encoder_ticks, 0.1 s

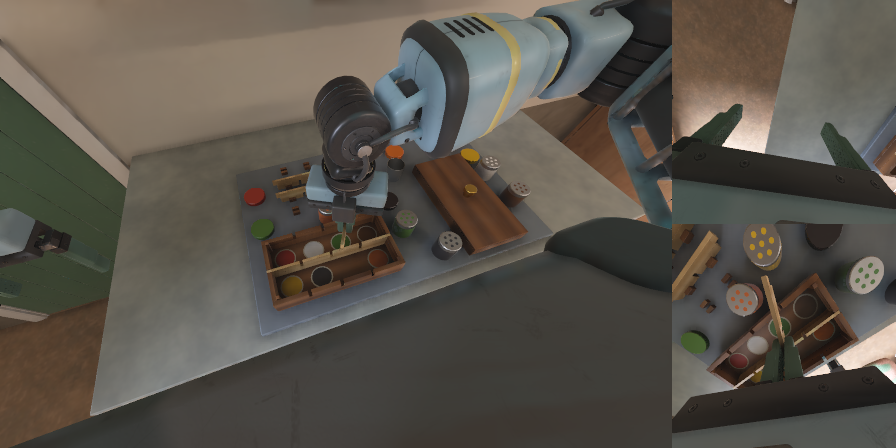R joints 133 33 -103 122 -86 79 -65, 412 -112 95, 0 -1 -100, -46 -89 1, 4. L joints -4 135 20 116 116 -56 39, 455 337 118, -1 0 -100, 0 -100 0, 110. Torso joints 338. Base. Head -19 58. Camera 201 -22 464, 50 -17 -85, -32 -95 0
3559,2428,871,3435,1068,2952,1305,4,2005,3579,2272,3368,3371,1412,2495,110,338,0,0,2048,1833,2710

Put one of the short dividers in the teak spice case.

3558,2468,876,3511,1053,2958,1179,0,2007,3578,2272,3368,3371,1412,2495,110,338,0,0,2048,1833,2709
